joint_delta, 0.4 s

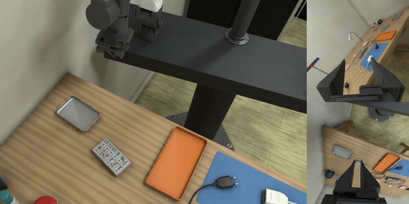R joints -6 -11 110 66 88 -10, 299 -324 991, 26 2 -97, -7 100 0, 17. L joints -56 9 136 79 8 7, 287 332 1020, 77 -64 -9, -55 -57 -62, 75. Camera 842 -110 1624, -55 -10 -83, -29 96 7

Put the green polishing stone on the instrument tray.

R582583491344501553500
